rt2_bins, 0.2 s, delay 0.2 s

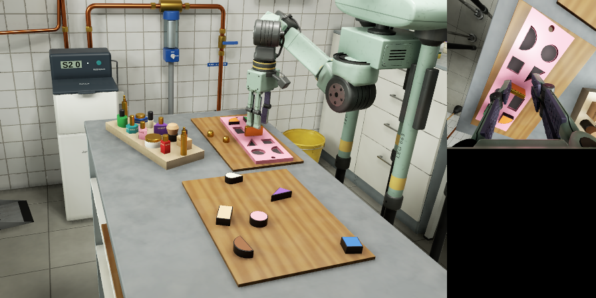R 504 -25 84, 0 -1 -100, 89 46 -1, 38. Base. Camera 1038 1103 545, -32 -85 -41, -94 33 5

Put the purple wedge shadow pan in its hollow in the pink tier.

0 137 166 128 128 128 170 174 128 128 128
